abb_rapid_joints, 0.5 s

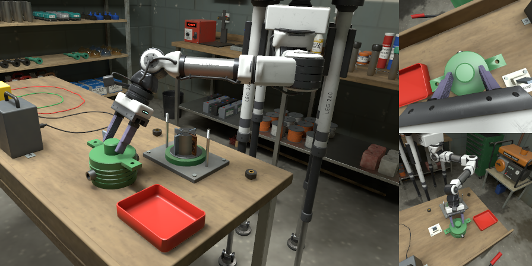R joints -16 96 91 96 110 68 -55, 797 -346 97, 47 -28 -84, -50 -87 1, 60. Torso joints 620. Base. Camera 1417 101 455, -86 -31 -40, -36 93 5
MoveAbsJ [-15.9,96.3,90.6,95.7,110.1,68.0,-55.3], vmax, fine, tool0;
g_MoveTo 60.2;
Set_torso [619.5];
Set_base [0.0,0.0,0.0];

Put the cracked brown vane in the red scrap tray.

MoveAbsJ [-17.4,98.0,87.7,97.3,106.6,71.1,-58.7], vmax, fine, tool0;
g_MoveTo 55.1;
Set_base [0.0,0.2,0.0];
